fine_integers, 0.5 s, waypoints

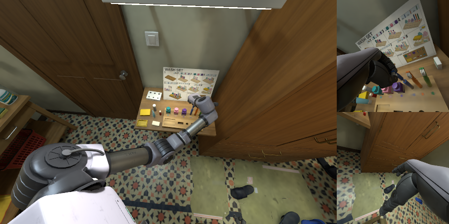R 270 -330 83, 0 0 -100, 100 0 0, 96, tips 15 -12 123, 26 105 124, 5 106 125, -16 106 122, -40 102 103. L 654 235 196, 9 7 -99, -55 -83 -11, 3, tips 14 -37 123, 21 -59 126, 5 -51 125, -12 -43 56, -28 -40 51. Base. Head 45 60. Camera 207 47 856, 35 36 -87, 71 -70 0
26992,-32979,8347,-22215,-22207,-17,9600,1501,-1207,12306,2592,10546,12443,500,10636,12531,-1610,10621,12173,-3973,10204,10317,65390,23464,19572,-29202,8799,-1013,285,1419,-3705,12333,2149,-5921,12632,500,-5059,12458,-1177,-4286,5586,-2769,-3988,5091,0,0,0,7900,10455

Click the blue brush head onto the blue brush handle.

26976,-32987,8344,-22215,-22205,-16,9600,1499,-1201,12307,2591,10539,12445,500,10631,12533,-1610,10615,12175,-3972,10200,10320,65344,23424,18318,-29213,8790,-1010,0,1819,-5205,11833,2049,-4221,11932,500,-5012,12421,-1169,-4295,5589,-2747,-3995,5084,11,-8,-1,7900,10455
